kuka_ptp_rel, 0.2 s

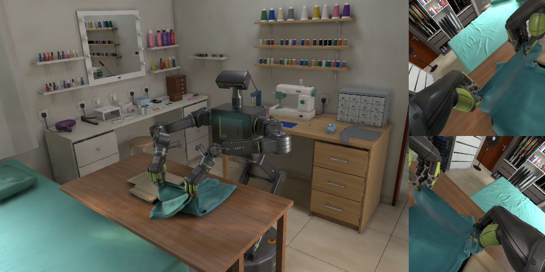R joints 81 29 -74 87 60 -68 44, 600 -64 906, 0 12 -99, 96 27 3, 0, tips 16 37 125, 22 50 126, 4 50 126, -12 47 122, -27 49 110. L joints 98 39 -98 93 74 -53 48, 587 119 910, -1 -13 -99, -96 26 -2, 0, tips 16 -38 124, 22 -54 127, 5 -53 126, -13 -47 122, -28 -49 110. Torso joints 323. Base. Camera 1533 998 1644, -72 -60 -34, -62 78 -5

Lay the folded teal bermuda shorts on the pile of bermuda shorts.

R: PTP_REL {A1 0.50, A2 1.81, A3 0.81, A4 4.78, A5 -0.52, A6 -1.89, A7 2.65}
L: PTP_REL {A1 1.39, A2 1.97, A3 0.50, A4 4.82, A5 -1.56, A6 -1.42, A7 3.19}
L: GRIP(0.0)
